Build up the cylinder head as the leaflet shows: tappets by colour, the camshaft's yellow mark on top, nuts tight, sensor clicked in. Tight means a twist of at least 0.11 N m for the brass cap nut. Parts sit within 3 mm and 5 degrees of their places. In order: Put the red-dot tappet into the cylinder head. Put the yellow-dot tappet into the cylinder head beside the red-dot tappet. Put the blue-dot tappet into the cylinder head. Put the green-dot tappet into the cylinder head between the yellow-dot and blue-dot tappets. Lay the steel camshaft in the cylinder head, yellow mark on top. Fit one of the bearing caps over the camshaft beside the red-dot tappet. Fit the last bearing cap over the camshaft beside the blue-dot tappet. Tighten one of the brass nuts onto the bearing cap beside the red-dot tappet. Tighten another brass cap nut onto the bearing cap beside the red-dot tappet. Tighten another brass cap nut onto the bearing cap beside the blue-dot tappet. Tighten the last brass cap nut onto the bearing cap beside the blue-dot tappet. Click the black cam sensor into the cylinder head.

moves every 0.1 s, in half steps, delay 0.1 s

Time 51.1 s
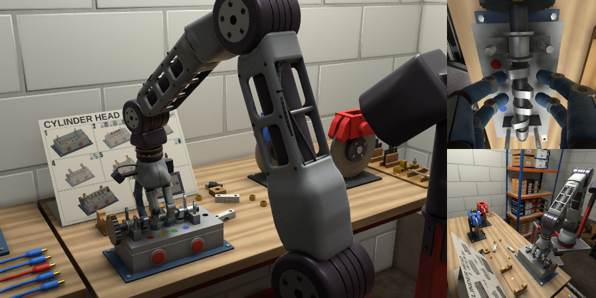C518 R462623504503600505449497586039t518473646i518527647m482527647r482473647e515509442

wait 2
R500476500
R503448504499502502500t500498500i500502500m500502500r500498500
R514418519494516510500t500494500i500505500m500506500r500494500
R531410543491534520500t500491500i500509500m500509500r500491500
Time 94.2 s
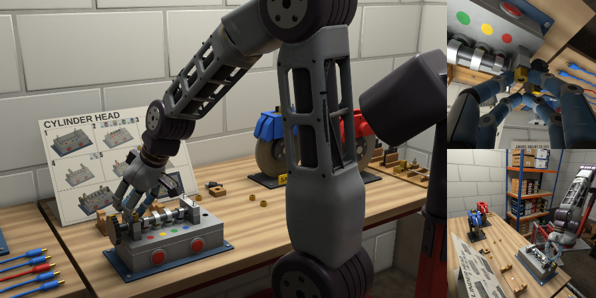C518 R449613492460588527444500417012t518486646i518514646m482506646r482495646e532503423

R501500503499544502500t500514493i500480491m500477488r500523487
R501500503499546502500t500527485i500465478m500462473r500538472
R501500503498546499500t500533479i500457468m500455462r500544461
R502498501498546499500i500458470m500456463r500544462
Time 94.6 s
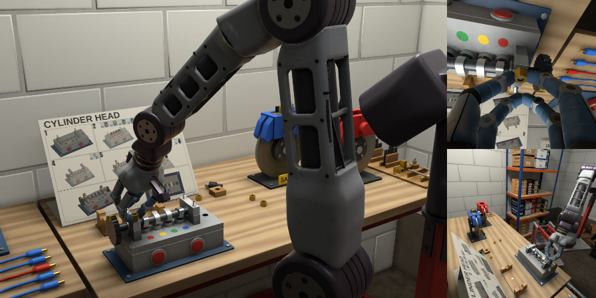C518 R450613493470588538422500438010t518486646i518513645m482505646r482496646e531503423

R502498501500546500500
R503498502499550502500
R503500502497566501500
R503500502498582499500
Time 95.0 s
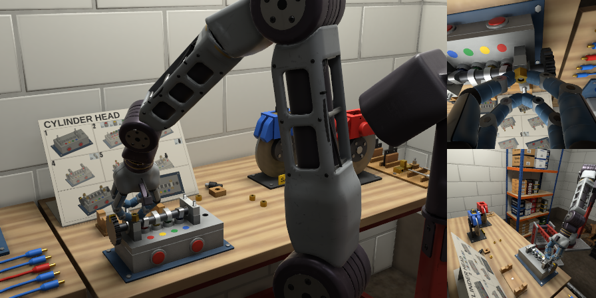C518 R451612494485587546405500470010t518487645i518513645m482505646r482496646e527503424

R506500501498596499500
R506500501498610499500
R507500499498622499500
R507500495500628500500
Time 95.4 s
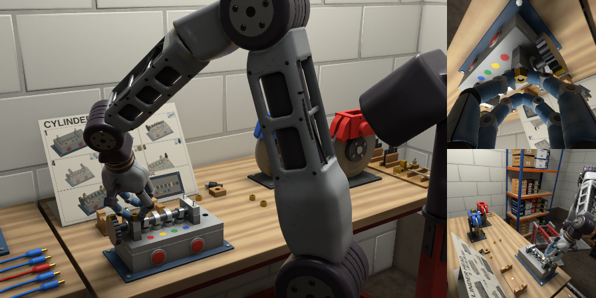C518 R454612494520588544409500541010t518487645i518513645m482505646r482496646e513507430

R507500495500630500500
R506500494498630499500
R504500493498630499500
R502500492498630499500
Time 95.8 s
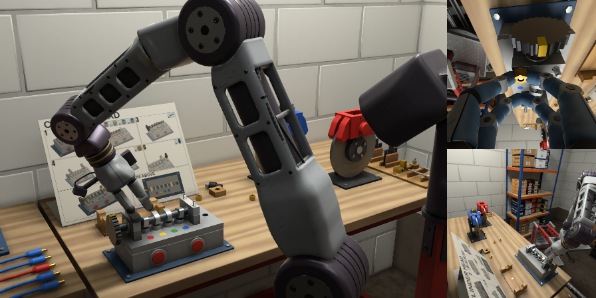C518 R456612492547587513475499597010t518487645i518513645m482505646r482496646e499514440

R500500491497630501500
R500500491497630501500
R498500492499630502500
R495500493497630501500
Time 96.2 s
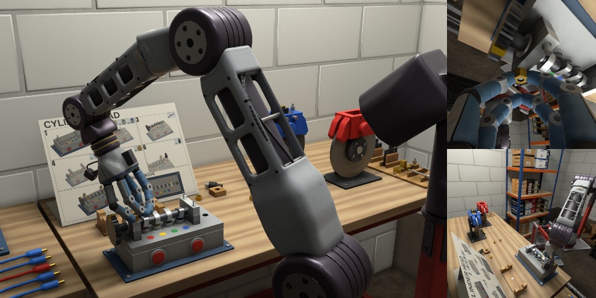C518 R456613488539588472559499581010t518487645i518513645m482505646r482496646e498518451

R494500494497630501500
R493500496497630501500
R492500498499630502500
R491498500499630502500
